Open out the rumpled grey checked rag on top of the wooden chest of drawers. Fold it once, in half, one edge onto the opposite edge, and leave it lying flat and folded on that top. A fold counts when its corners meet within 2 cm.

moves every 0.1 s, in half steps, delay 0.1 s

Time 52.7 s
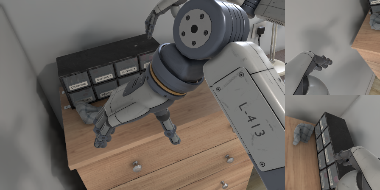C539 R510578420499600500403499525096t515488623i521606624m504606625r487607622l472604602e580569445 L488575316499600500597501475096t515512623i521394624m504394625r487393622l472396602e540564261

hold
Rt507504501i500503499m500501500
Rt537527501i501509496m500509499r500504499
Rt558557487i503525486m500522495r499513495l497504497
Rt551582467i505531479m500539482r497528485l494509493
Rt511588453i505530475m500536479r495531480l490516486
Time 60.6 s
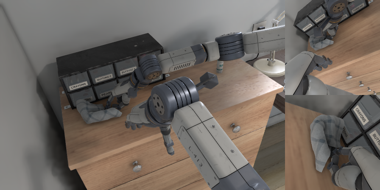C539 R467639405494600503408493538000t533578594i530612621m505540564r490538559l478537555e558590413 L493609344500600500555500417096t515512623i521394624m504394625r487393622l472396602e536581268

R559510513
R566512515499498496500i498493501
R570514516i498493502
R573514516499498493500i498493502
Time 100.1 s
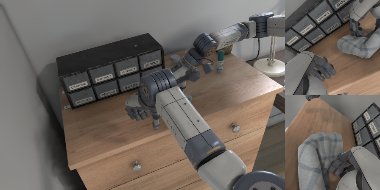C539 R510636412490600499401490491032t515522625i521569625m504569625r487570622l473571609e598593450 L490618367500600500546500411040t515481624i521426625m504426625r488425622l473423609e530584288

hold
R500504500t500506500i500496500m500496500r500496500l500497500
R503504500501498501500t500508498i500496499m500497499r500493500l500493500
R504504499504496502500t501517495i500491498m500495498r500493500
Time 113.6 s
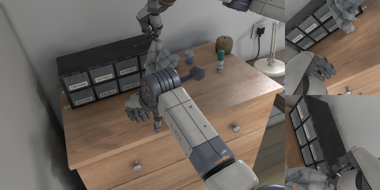C539 R500578419513597518418500557000t515544622i520555626m504550624r487548622l472550609e567558430 L491613361500600500547500412040t515481624i521426625m504426625r488425622l473423609e531583282

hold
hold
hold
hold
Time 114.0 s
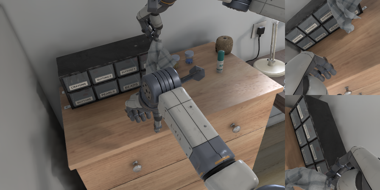C539 R500578419513597518418500557000t515544622i520555626m504550624r487548622l472550609e567558430 L491613361500600500547500412040t515481624i521426625m504426625r488425622l473423609e531583282

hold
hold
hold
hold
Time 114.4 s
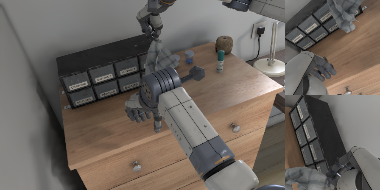C539 R500578419513597518418500557000t515544622i520555626m504550624r487548622l472550609e567558430 L491613361500600500547500412040t515481624i521426625m504426625r488425622l473423609e531583282

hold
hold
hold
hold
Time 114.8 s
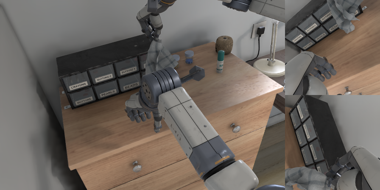C539 R500578419513597518418500557000t515544622i520555626m504550624r487548622l472550609e567558430 L491613361500600500547500412040t515481624i521426625m504426625r488425622l473423609e531583282

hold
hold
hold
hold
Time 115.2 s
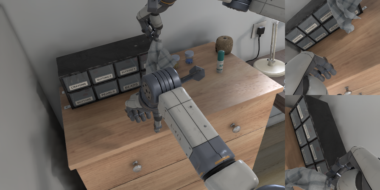C539 R500578419513597518418500557000t515544622i520555626m504550624r487548622l472550609e567558430 L491613361500600500547500412040t515481624i521426625m504426625r488425622l473423609e531583282

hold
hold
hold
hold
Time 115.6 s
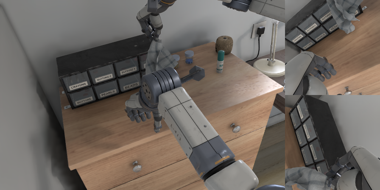C539 R500578419513597518418500557000t515544622i520555626m504550624r487548622l472550609e567558430 L491613361500600500547500412040t515481624i521426625m504426625r488425622l473423609e531583282

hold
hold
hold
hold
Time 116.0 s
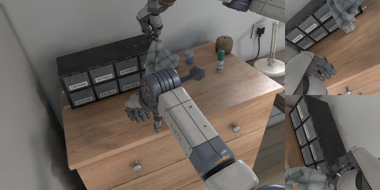C539 R500578419513597518418500557000t515544622i520555626m504550624r487548622l472550609e567558430 L491613361500600500547500412040t515481624i521426625m504426625r488425622l473423609e531583282

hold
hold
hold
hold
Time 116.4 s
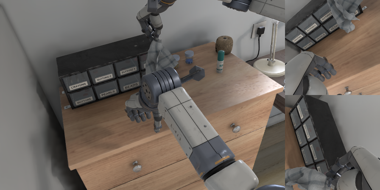C539 R500578419513597518418500557000t515544622i520555626m504550624r487548622l472550609e567558430 L491613361500600500547500412040t515481624i521426625m504426625r488425622l473423609e531583282

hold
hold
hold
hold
